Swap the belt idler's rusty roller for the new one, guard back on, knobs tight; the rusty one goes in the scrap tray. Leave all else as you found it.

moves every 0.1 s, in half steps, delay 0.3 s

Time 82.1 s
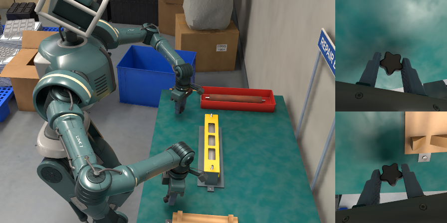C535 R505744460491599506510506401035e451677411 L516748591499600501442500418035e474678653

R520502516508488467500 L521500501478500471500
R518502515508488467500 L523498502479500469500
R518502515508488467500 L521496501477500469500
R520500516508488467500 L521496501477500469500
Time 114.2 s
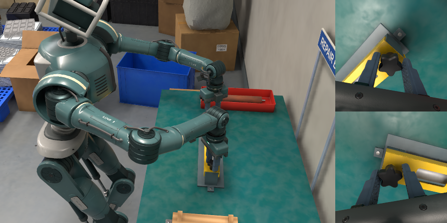C535 R541733487500600499462501592034e485667439 L549733566501600500590500543034e497685620

R500500500500508500500 L500500500500508500500
R500500500500544500500 L500500500500546500500
R500500500500586500500 L501500498500586500500
R502500501500604500500 L501500498502602501500
R502500501501608498500 L501500498502608501500
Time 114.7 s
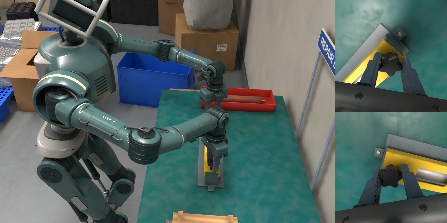C535 R541733487500600499468501595033e485667439 L549733566501600500593500537034e497685621

R500500500501608498500 L501500498500608500500
R501500498500608500500 L501500498500608500500
R501500498500608500500 L500500500500608500500
R501500498500606500500 L500500500500608500500
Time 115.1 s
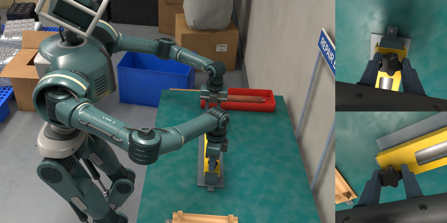C535 R542733487500600500542500591033e485668439 L549733566500600500593500463034e498682621

R501500498498606499500e500496500 L500500500500608500500
R499500497498606499500 L500500500500606500500
R499500497498608499500 L500500500501608498500
R499500497498608499500 L500500500501608498500
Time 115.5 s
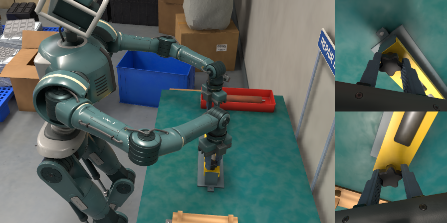C535 R542733487500600500595500532033e485668439 L548733566500600500537500407034e498680622

R497500497498608499500 L500500500500608500500
R497500497498608499500 L500500500500608500500
R497500497498610499500 L500500500501610498500
R497500497498610499500 L500500500501610498500
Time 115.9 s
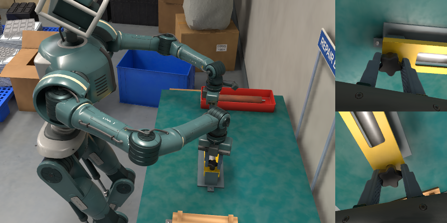C535 R542733487500600500589500454033e485669439 L548733566500600499459500409034e498678622

R496500499498608499500 L502500501501608498500
R496500499498608499500 L502500501501608498500
R496500499498606499500e499496497 L502500501501608498500
R496500499498608499500 L502500501501608498500
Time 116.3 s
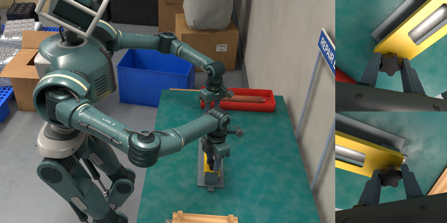C535 R542733487500600500528500404033e485670438 L548733566500600499405500468034e499676623

R496500501498606499500 L502500501501606498500
R496500501497608501500 L502500501501608498500
R496500501497608501500 L502500501501610498500
R496500501497608501500 L502500501501610498500
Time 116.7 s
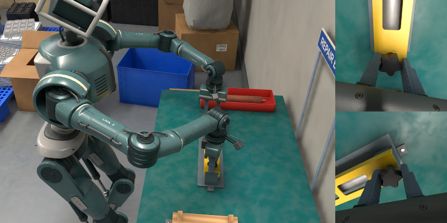C535 R542733487500600501450501413033e484670438 L548733566499600500411500546034e499674623

R496500501497608501500 L502500501501608498500
R497500501497606501500 L503500499501606498500
R497500501499608502500 L503500499500608500500
R497500501499600502500 L503500499500600500500
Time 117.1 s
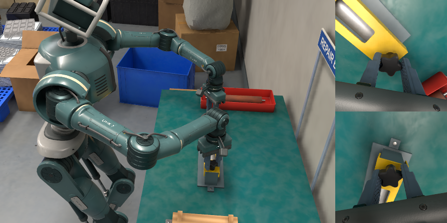C535 R542733487501600500403501476033e484671438 L548733566500600500472500596034e499673623

R497500501499562502500 L503500499500564500500
R497500501499524502500
hold
hold
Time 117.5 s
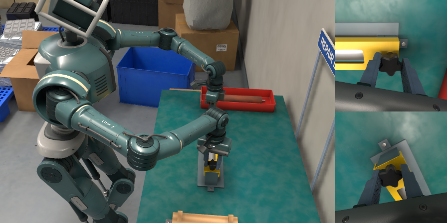C535 R541733487501600500412501548033e484673438 L548733566500600500545500589034e499672623

L500500500500500500500
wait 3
R497500501500498500517 L500500500500500500516
hold
hold
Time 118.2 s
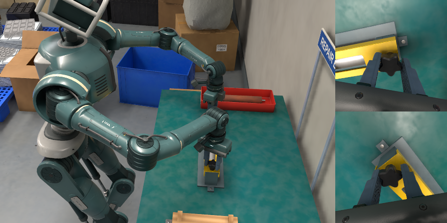C535 R541733487501600500415501553033e484673438 L548733566500600500549500587034e499672623

hold
R503500499499496502500 L500500500500496500500
R503500499499466502500 L500500500500464500500
R500500500500428500500 L501500498500426500500
